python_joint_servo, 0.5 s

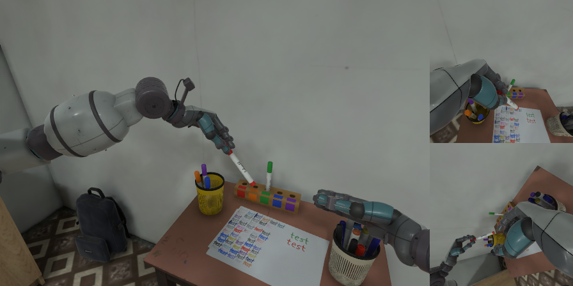R joints 19 28 -1 83 95 -70 41, 640 -244 247, -12 99 0, 81 10 -58, 40, tips 22 28 153, 34 88 154, 9 88 154. L joints 28 28 -31 108 22 -62 79, 686 56 264, 17 -65 -74, -91 -39 13, 4, tips 22 -44 153, 34 -65 155, 9 -72 155. Torso joints 560. Base. Camera 182 -328 595, 68 58 -45, 64 -77 -2
right.servo_j([0.324, 0.496, -0.013, 1.446, 1.667, -1.229, 0.710])
right.gripper.move(0.040)
right.move_thumb(0.022, 0.028, 0.153)
right.move_index(0.034, 0.088, 0.154)
right.move_middle(0.009, 0.088, 0.154)
left.servo_j([0.497, 0.483, -0.549, 1.893, 0.391, -1.087, 1.383])
left.gripper.move(0.004)
left.move_thumb(0.022, -0.044, 0.153)
left.move_index(0.034, -0.065, 0.155)
left.move_middle(0.009, -0.072, 0.155)
torso.move(0.560)
base.move(0.000, 0.000, 0.000)

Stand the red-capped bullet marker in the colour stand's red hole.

left.servo_j([0.582, 0.459, -0.672, 1.857, 0.125, -1.208, 1.300])
left.gripper.move(0.000)
left.move_thumb(0.022, -0.056, 0.149)
left.move_index(0.032, -0.062, 0.153)
left.move_middle(0.009, -0.063, 0.152)
